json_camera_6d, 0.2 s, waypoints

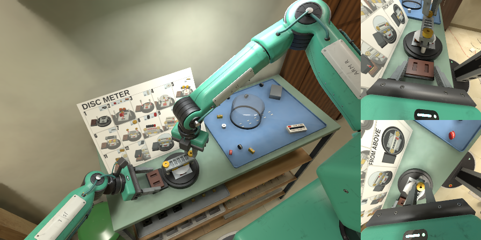R 37 114 765, 7 64 76, 88 32 -35, 20. L -99 216 789, 79 7 61, 41 68 -61, 72. Base. Camera 763, -7 -64 -76
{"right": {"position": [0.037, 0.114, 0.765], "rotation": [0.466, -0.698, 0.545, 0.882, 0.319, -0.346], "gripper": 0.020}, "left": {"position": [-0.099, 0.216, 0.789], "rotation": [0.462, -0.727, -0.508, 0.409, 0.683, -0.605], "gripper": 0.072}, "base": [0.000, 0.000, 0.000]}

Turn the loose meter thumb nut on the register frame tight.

{"right": {"position": [0.037, 0.114, 0.765], "rotation": [0.684, -0.588, 0.432, 0.726, 0.493, -0.480], "gripper": 0.000}, "left": {"position": [-0.099, 0.215, 0.789], "rotation": [0.467, -0.730, -0.500, 0.411, 0.679, -0.608], "gripper": 0.062}, "base": [0.000, 0.000, 0.000]}
